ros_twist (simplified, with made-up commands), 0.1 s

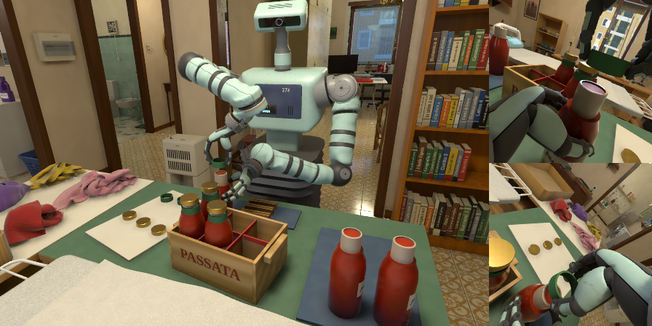R 486 -59 227, 0 0 -100, 3 -100 0, 39, tips 13 13 105, 17 65 105, 3 65 106. L 482 -55 127, 56 -71 -43, -79 -62 0, 59, tips 13 -4 105, 18 -74 105, 3 -77 105. Base. Camera 1214 334 534, -86 -37 -36, -38 92 -3

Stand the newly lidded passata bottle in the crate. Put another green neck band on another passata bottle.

right_twist: {linear: {x: 0.000, y: 0.000, z: 0.000}, angular: {x: 0.00, y: 0.00, z: 0.00}}
right_gripper: {position: 0.025}
right_thumb: {thumb_x: 0.000, thumb_y: 0.000, thumb_z: 0.000}
right_index: {index_x: 0.000, index_y: 0.000, index_z: 0.000}
right_middle: {middle_x: -0.002, middle_y: 0.011, middle_z: -0.004}
left_twist: {linear: {x: 0.000, y: 0.000, z: 0.000}, angular: {x: 0.00, y: 0.00, z: 0.00}}
left_gripper: {position: 0.043}
left_thumb: {thumb_x: 0.000, thumb_y: 0.000, thumb_z: 0.000}
left_index: {index_x: 0.000, index_y: 0.000, index_z: 0.000}
left_middle: {middle_x: 0.000, middle_y: 0.000, middle_z: 0.000}
cmd_vel: {linear: {x: 0.000, y: 0.000}, angular: {z: 0.00}}
